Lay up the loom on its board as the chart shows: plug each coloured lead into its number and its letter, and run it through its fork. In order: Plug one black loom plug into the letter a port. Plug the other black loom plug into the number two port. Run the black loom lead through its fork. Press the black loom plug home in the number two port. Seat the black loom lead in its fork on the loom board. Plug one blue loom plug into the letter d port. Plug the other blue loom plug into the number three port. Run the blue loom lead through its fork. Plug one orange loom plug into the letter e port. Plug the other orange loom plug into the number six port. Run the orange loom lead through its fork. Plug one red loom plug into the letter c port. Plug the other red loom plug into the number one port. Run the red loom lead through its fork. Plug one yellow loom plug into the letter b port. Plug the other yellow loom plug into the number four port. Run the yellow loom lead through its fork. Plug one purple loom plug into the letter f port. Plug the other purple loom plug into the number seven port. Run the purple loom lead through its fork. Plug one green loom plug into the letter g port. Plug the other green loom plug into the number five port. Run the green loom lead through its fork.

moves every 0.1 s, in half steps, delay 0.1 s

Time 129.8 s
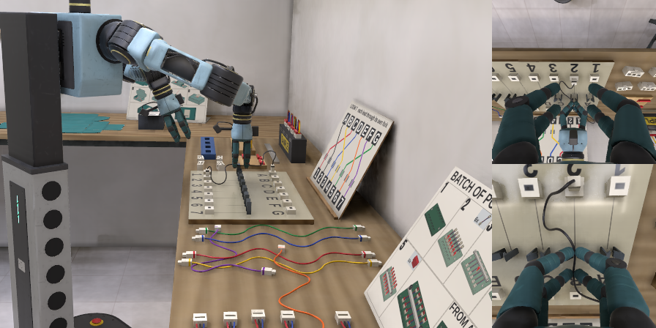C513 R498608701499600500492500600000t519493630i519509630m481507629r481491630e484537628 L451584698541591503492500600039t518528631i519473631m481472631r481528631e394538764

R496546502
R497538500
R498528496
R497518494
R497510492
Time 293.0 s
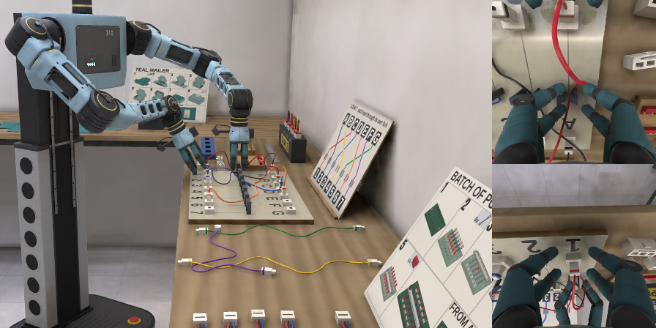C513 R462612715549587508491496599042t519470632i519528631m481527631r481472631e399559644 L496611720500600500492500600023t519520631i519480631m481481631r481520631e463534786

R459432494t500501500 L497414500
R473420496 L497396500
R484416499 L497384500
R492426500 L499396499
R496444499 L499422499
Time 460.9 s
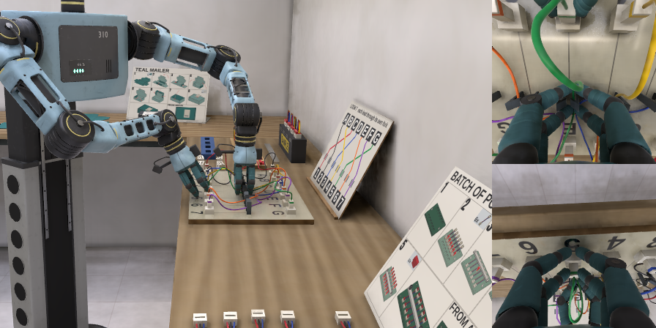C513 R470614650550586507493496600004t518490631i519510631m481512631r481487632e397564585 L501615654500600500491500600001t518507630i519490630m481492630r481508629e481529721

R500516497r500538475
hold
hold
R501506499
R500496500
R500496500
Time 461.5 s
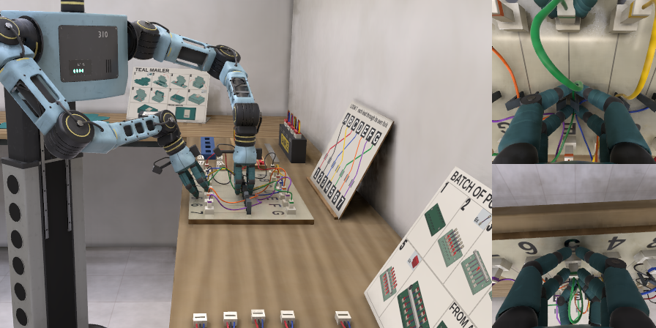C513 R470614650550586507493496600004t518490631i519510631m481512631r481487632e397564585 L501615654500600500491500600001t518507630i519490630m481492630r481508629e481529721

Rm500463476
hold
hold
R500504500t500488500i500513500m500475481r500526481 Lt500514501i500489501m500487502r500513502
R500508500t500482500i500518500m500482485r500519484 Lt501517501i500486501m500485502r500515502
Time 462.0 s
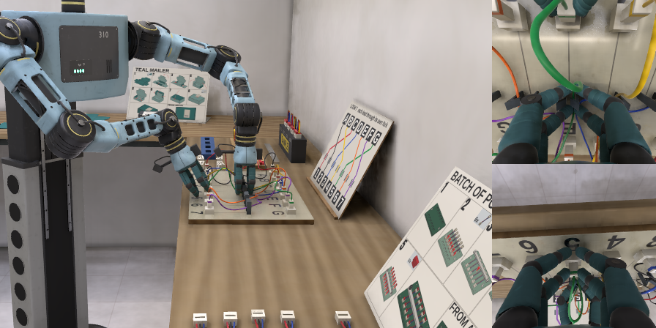C513 R470614650549587507494496600004t518490631i519510631m481512632r481487632e397564585 L501615654500600500491500600001t518507630i519490630m481492630r481508629e481529721

Ri500516500m500485487r500516486 Lt501516501m500485502r500514502
R497504500m500488490r500513489 Lt500504500i500495500m500495500r500505500
Rm500490493r500511492 Lt500498500i500501500m500501500r500499500
Rm500493495r500509494 L497500500501500499500t500496500
Rt501497501m500495497r500507496
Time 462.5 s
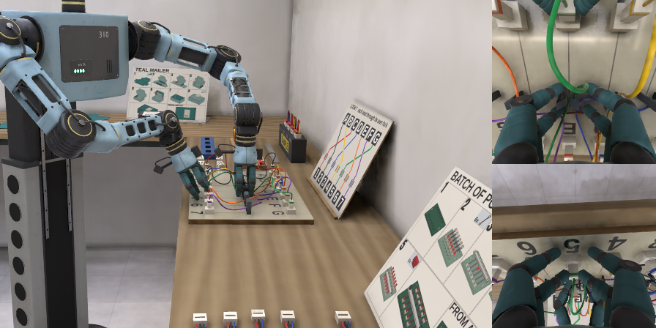C513 R470615650549587507494496600037t518474630i519527631m481513626r481486627e397564586 L501615654500600500491500600027t519522631i519479631m481479631r481521631e481529721

Rm500497498r500504498
Rt501496501m500499500r500502499
Rm500502501r500499500
Rt500497501m500505502r500497502
Rm500507503r500495503
Rm500510503r500492503
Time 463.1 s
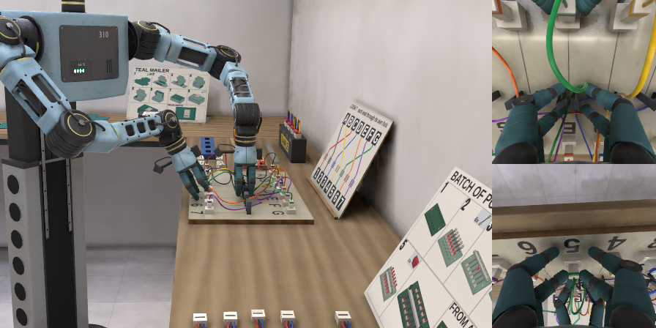C513 R470614650549587507494496600040t519471631i519528631m481516627r481484627e397564586 L501615654500600500491500600023t519520631i519480631m481480631r481519631e481529721

Rm500509503r500491503
Rm500507502r500492502
Rt500499500
hold
hold
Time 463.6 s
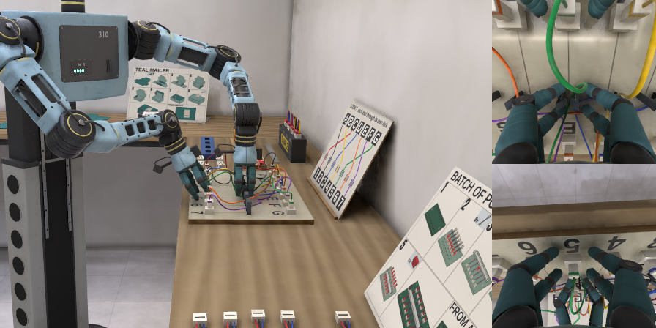C513 R470614650549587507494496600041t519471631i519528631m481527631r481473631e397564585 L501615654500600500491500600023t519520631i519480631m481480631r481519631e481529721

R490494499 L497492500
R480484498t501500500 L497480500
R466468498t500501500 L499462499
R456454497 L499446499
R455440495 L497430500
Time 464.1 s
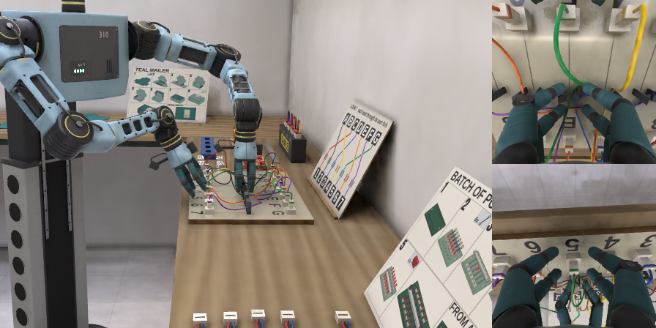C513 R466611650549587507494496600041t519471631i519528631m481528631r481473631e396565584 L501610654500600500491500600023t519520631i519480631m481480631r481519631e481528722

R457432495 L497414500
R472420498 L497396500
R484416499 L497384500
R494426500 L497398500
R497444500 L497422500
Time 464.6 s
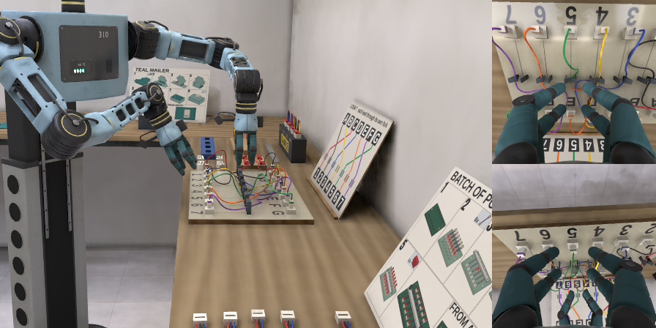C513 R460594649549587507493496600040t519471631i519528631m481528631r481473631e396563580 L501589654501600500491500600023t519520631i519480631m481480631r481519631e480522727

R497468500 L497456500
hold
hold
hold
hold
R491480495t500491500i500510500m500510500r500489500 L490478504t500512500i500488500m500488500r500512500
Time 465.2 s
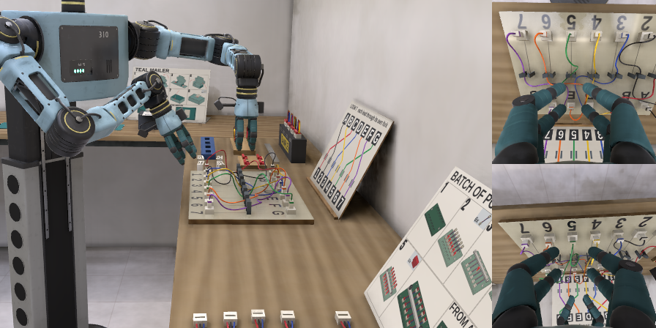C513 R460588649549587507494496600040t519471631i519528631m481528631r481473631e398562580 L501581654500600500491500600023t519520631i519480631m481480631r481519631e480519727

R483452486 L482452510t500518500i500481500m500481500r500519500
R474414475 L469414521
R465392467 L460390525i500490500
R467396468 L461394526
R473418477t500499500m500501500e525468485 L467418521
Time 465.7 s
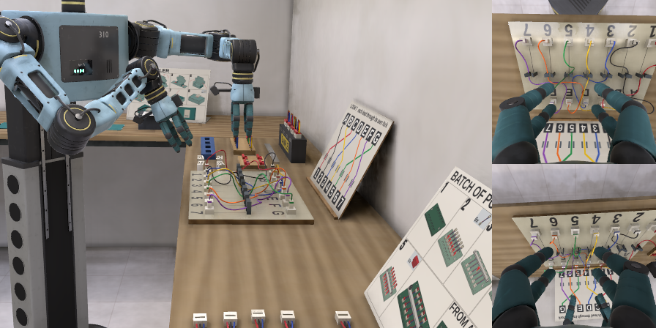C513 R456576645549587507493495600058t519463631i519537631m481537631r481462631e400559578 L497568657501600500491500600057t519537631i519463631m481463631r481536631e478516731

R483452486e521474490 L480452512
Le500490503
hold
L497500500
hold
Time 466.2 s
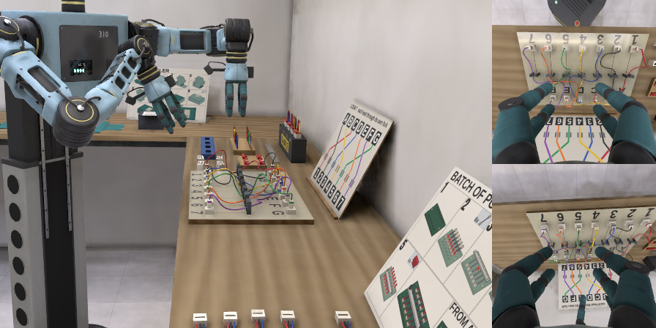C513 R453565642549587507493496600059t519462631i519538631m481537631r481462631e403555576 L493557660501600500491500600059t519537631i519462631m481462631r481538631e477512734

hold
hold
hold
hold
hold
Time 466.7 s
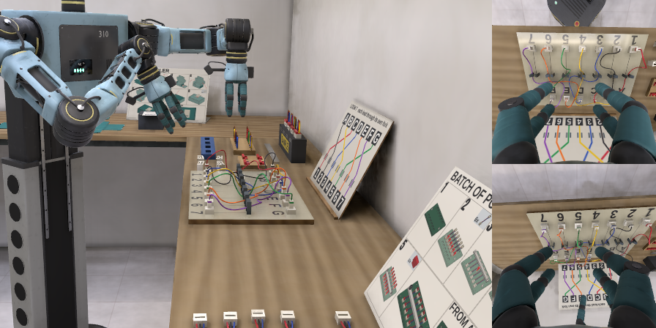C513 R453565642549587507494496600059t519462631i519538631m481537631r481462631e403555576 L493557660500600500491500600059t519537631i519462631m481462631r481538631e477512734

hold
hold
hold
hold
hold
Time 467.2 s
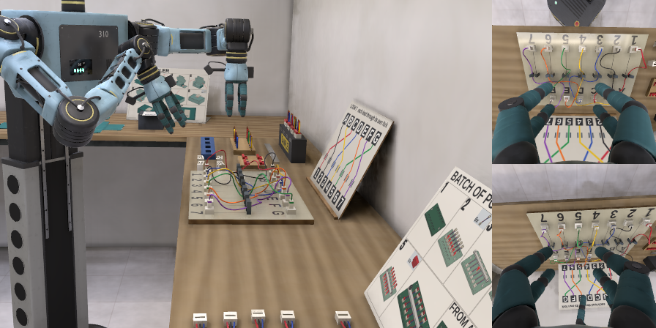C513 R453565642549587507494496600059t519462631i519538631m481537631r481462631e403555576 L493557660500600500491500600059t519537631i519462631m481462631r481538631e477512734

done
